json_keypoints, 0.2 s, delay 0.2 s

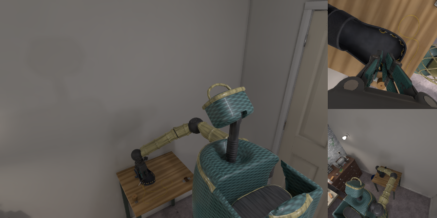R 720 211 127, 4 -17 -98, -97 -26 0, 12. Camera -470 522 1313, 82 -35 -45, -42 -91 -5
{"arm": {"points": [714.8, 232.2, 245.0, 735.3, 215.6, 126.9, 704.4, 207.3, 127.0]}}

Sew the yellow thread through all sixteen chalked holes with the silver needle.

{"arm": {"points": [712.2, 239.8, 245.3, 733.1, 223.7, 127.1, 702.2, 215.4, 127.1]}}
